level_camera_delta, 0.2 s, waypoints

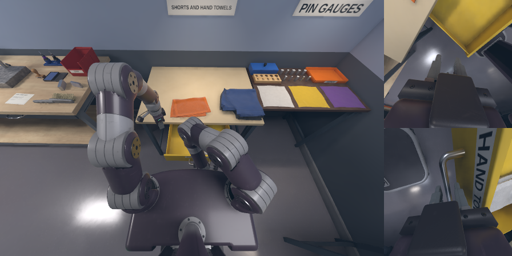R 55 894 256, -1 96 30, 0 -30 96, 32. L -192 650 433, 0 100 0, 50 0 -87, 34. Base. Head 0 58. Camera 1592, 0 85 53, 100 0 0

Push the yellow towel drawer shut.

R500500500500500500468 B500500500
